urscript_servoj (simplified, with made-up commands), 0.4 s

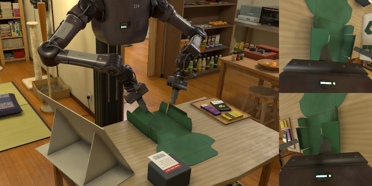R joints 33 52 -59 113 -52 -27 127, 430 -94 878, 27 42 -87, -1 -90 -44, 0. L joints 36 50 -61 111 -53 -27 126, 434 81 877, 25 -42 -87, -1 -90 43, 0. Torso joints 799. Base. Camera 1417 -823 1494, -75 53 -40, 56 83 3
right: servoj([0.5827, 0.9123, -1.0309, 1.9739, -0.9088, -0.4711, 2.2088])
right: rq_move(255)
left: servoj([0.6196, 0.8675, -1.0595, 1.9447, -0.9286, -0.4779, 2.2063])
left: rq_move(255)
set_torso([0.799])
set_base([0.000, 0.000, 0.0000])

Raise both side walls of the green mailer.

right: servoj([0.5955, 0.9266, -1.0255, 1.9843, -0.9421, -0.4785, 2.2250])
left: servoj([0.6326, 0.8822, -1.0536, 1.9536, -0.9616, -0.4818, 2.2210])
set_base([0.000, 0.000, -0.0002])
